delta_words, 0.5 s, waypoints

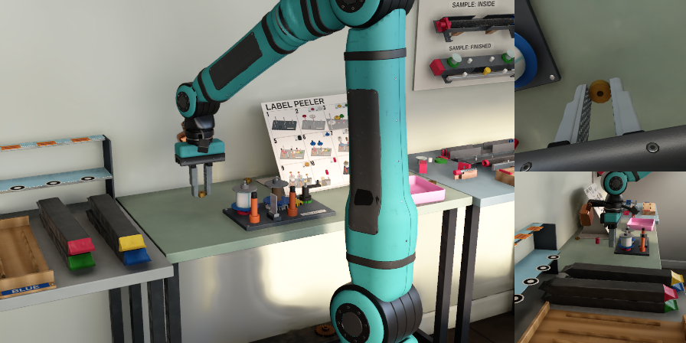R -139 503 1538, 0 100 0, -91 0 -41, 21. Camera 568, 0 28 96, 100 1 0

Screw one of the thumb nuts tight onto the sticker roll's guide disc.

R right 101 up 55 near 2 ccw 23 close 8
